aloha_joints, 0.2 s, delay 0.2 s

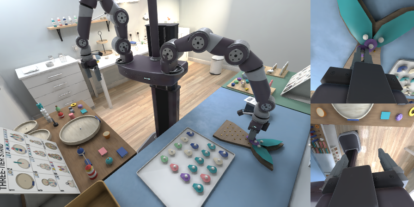R joints 27 -9 32 130 0 27 -27, 258 -291 1098, 0 0 -100, 0 -100 0, 94. L joints 93 68 25 56 0 30 -16, 33 661 839, 0 2 -100, 98 -22 0, 12. Torso joints 836. Base. Camera 753 564 1489, -65 -49 -58, -55 83 -8
[1.628, 1.186, 0.438, 0.984, 0.006, 0.521, -0.281, 0.13, 0.469, -0.150, 0.555, 2.271, 0.001, 0.466, -0.470, 1.00, 0.836, 0.000, 0.000, 0.000]

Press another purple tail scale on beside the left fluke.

[1.628, 1.182, 0.440, 0.990, 0.010, 0.528, -0.283, 0.25, 0.468, -0.152, 0.552, 2.272, 0.001, 0.471, -0.468, 1.00, 0.836, 0.000, 0.000, -0.001]
